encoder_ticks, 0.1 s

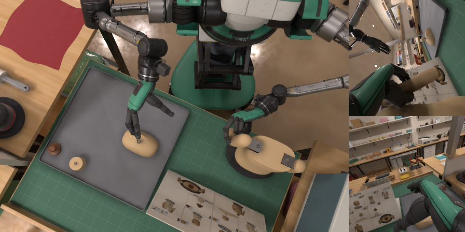R joints 131 85 -81 129 70 -84 114, 499 -297 360, 60 43 -67, 57 -82 -1, 96, tips 15 -12 123, 21 106 124, 4 106 125, -13 107 122, -28 104 102. L joints 113 51 -112 131 -21 -31 45, 520 -24 188, 93 -23 -29, 16 95 -27, 30, tips 14 -23 124, 24 -68 125, 6 -69 125, -10 -42 56, -22 -42 51. Torso joints 180. Base. Camera 642 -234 1187, -20 0 -98, -3 100 0
3542,3012,1124,3520,2846,1095,3348,96,15,-12,123,21,106,124,4,106,125,-13,107,122,-28,104,102,3332,2625,769,3539,1804,1690,2563,30,14,-23,124,24,-68,125,6,-69,125,-10,-42,56,-22,-42,51,180,0,0,2048

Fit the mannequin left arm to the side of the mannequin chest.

3543,3011,1125,3520,2846,1094,3348,96,15,-12,123,21,106,124,4,106,125,-13,107,122,-28,104,102,3323,2619,756,3533,1780,1684,2574,16,19,-57,112,21,-50,120,5,-53,119,-10,-42,56,-21,-41,52,180,0,0,2048
